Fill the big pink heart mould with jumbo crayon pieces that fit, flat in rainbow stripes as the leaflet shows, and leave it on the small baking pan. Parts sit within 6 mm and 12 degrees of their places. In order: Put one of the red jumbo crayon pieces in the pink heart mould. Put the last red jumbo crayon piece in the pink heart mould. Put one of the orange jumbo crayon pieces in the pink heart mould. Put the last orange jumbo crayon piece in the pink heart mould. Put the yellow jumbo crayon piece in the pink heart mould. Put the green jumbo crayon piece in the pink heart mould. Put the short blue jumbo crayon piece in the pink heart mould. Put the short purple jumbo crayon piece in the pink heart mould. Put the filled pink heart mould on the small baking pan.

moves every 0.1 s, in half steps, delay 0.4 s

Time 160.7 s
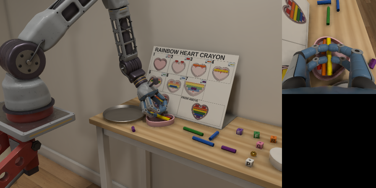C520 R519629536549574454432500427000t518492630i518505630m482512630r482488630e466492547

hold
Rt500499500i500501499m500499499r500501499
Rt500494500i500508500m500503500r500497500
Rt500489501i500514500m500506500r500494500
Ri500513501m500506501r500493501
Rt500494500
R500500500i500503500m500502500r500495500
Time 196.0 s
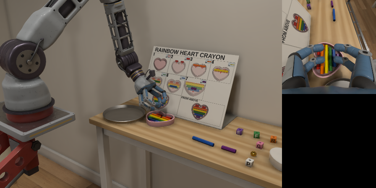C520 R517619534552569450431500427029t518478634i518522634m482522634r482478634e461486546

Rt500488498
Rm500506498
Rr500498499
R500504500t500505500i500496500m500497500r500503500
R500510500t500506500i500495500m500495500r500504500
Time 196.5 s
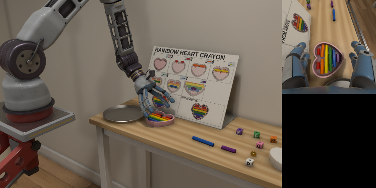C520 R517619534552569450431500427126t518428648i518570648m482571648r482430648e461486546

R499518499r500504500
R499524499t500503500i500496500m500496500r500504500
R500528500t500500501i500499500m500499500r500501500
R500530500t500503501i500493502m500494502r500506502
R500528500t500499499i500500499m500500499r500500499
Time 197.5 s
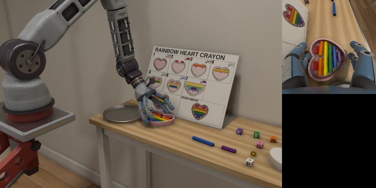C520 R517628534552569450431500427117t518433647i518566647m482566647r482434647e465493549

hold
Rt500503500i500497500m500497500r500502500
Rt500506500i500493500m500493500r500506500
Rt500509500i500489500m500490500r500509500
Rt500511500i500489500m500489500r500511500
Ri500495500m500501500r500509500
Rt500505500i500496500m500501500r500499500
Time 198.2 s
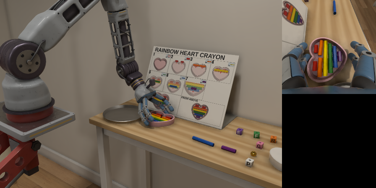C520 R517628534552569450431500427112t518436646i518564647m482563647r482435647e465493549

Rt500495501i500496500m500494501r500505501
Rt500498501i500490500m500486501r500510501
Rt500503501i500485500m500480501r500518501
Rt500507501m500480501
hold
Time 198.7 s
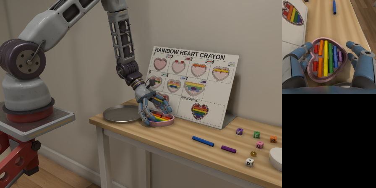C520 R517628534552569450431500427089t518447647i518552647m482560646r482442647e465493550

hold
hold
hold
Rt500495499i500514500m500493500r500507500
Rt500498498m500492500r500508500
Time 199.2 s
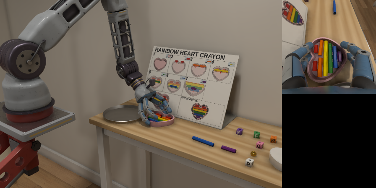C520 R517628534552569450431500427071t518451648i518538647m482558646r482443647e465493549

Rm500490500r500509500
Rt500501499m500488500r500511500
Rm500487500r500512500
R500496500m500486501r500513501
R500490500m500485501r500515501
R500482500m500484501r500516501
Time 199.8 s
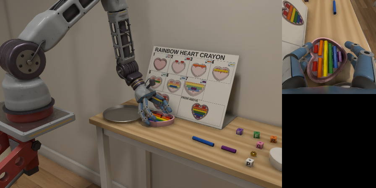C520 R517628534552569450431500427086t518449646i518550647m482558646r482442646e465493550

R499472501m500483501r500517501
R490468504m500481501r500518501
R479468510m500480501r500520501
R462474518m500479501r500521501
R446482528m500478501r500522501
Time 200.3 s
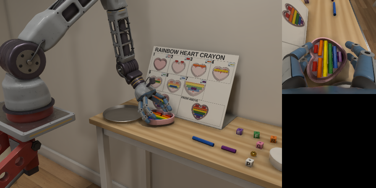C520 R517626534552569450431500427086t518449646i518551647m482557645r482442646e464492549

R432492534m500477501r500523501
R428498535m500476501r500524501
R426500537m500475500r500525500
R426502540500500500500m500473500r500526500
R426504537m500472500r500527500
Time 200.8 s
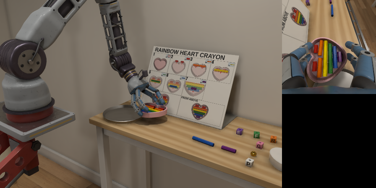C520 R506620540553569450431500427086t518449646i518551647m482557646r482443646e455485551

R429506534m500471500r500528500
R438508531m500470499r500530499
R448510527m500469499r500531499
R462512518m500468499r500532499
R479512510m500467499r500533499
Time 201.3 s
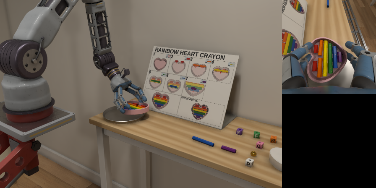C520 R489620548553569450432500427086t518449646i518551647m482557646r482443646e444485559

R493510504m500466499r500534499
R499508501m500465498r500535498
Rm500464498
Rm500463498r500536498
Rm500462497r500537497
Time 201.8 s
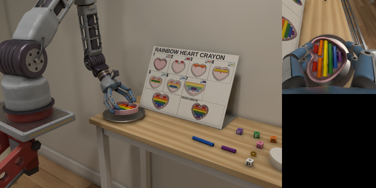C520 R479623553553569450431500427086t518449646i518551647m482557646r482444646e436487567

Rm500461497r500538497
R500500500m500460496r500539497
R503502500r500540497
R503506500m500459496r500541496
R503510500m500458495r500542496
R503510500m500457495
R503510500m500456495r500543495
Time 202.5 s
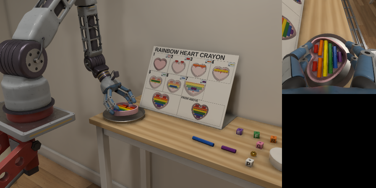C520 R479624553553569450431500427086t518449646i518551647m482556646r482444646e437488567

R501510501r500544495
R501510501m500455495r500545495
R500510500
R500508500
R500500500
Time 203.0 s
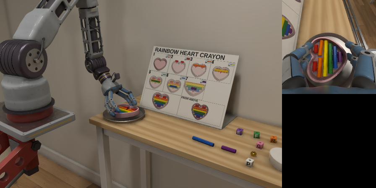C520 R479626553553569450431500427086t518449646i518551647m482556646r482444646e438490568

hold
hold
hold
hold
hold
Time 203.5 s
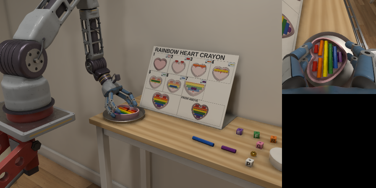C520 R480627553552569450431500427086t518449646i518551647m482557646r482444646e439491569

Rt500497500i500503500m500457496r500542496
Rt500493500i500506500m500460498r500539498
Rt500490500i500509500m500463500r500536500
Rt500489500i500511500m500467502r500532502
Ri500509500m500469503r500530503
Rm500471503r500528503
Rm500472502r500527502
Rm500473502r500525502
Rm500475502r500523502
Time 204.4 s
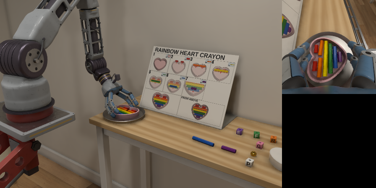C520 R480627553552569450431500427105t518439646i518560647m482557647r482444647e438491569

R500504497m500477502r500522502
Rm500478501r500520502
Rm500480501r500519502
Rm500482501r500517502
Rm500484501r500516502
Rm500485501r500514502
Rm500487501r500513502
Rm500488500r500512501
Rm500490500r500510501
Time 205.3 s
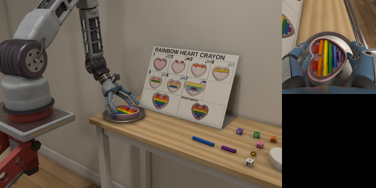C520 R479627553552569451431500427114t518435646i518565647m482557649r482442649e438491569

Rm500491500r500509501
Rm500493501r500508501
Rm500495501r500506501
Rm500496501r500505501
Rm500497500r500504500
Rm500499500r500503500
Rm500500499r500502500
Rm500501500r500501500
Rm500502500r500499500
R500500500m500503500r500499500
Rm500505499r500498500
Rr500497500
Rm500504499r500496499
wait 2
R500494500t500498500i500501500m500502500r500497500
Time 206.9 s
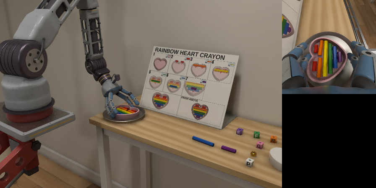C520 R479628553553569450431500427114t518435646i518565647m482562647r482439648e438491569

R500484500t500495500i500505500m500505500r500494500
R500470500t500494500i500506500m500506500r500494500
R499460501
R497452503
R492446508
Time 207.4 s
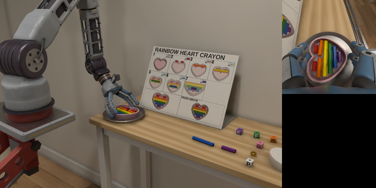C520 R479627553553569450431500427116t518434646i518566647m482566646r482434647e438490568

R483442517
R475438525
R469438531
R469440531
R476454527
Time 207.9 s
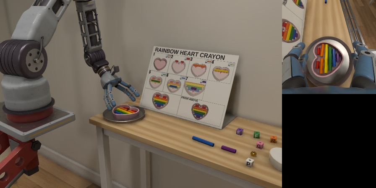C520 R479617554553569451431500427126t518429646i518571647m482571646r482429647e434482563

R483470517
R492486508
hold
hold
hold
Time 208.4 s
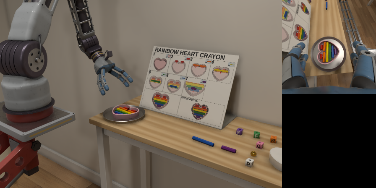C520 R471601561553569451431500427126t518429646i518571647m482571646r482429647e423471555

hold
hold
hold
hold
hold
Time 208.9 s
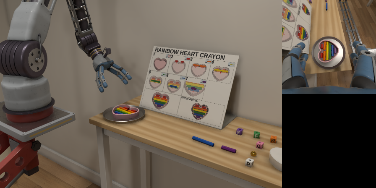C520 R470600562552569450431500427126t518429646i518571647m482571646r482429647e423471555

hold
hold
hold
hold
hold
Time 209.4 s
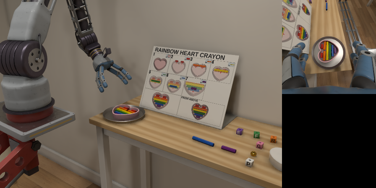C520 R470600562552569450431500427126t518429646i518571647m482571646r482429647e423471555

done
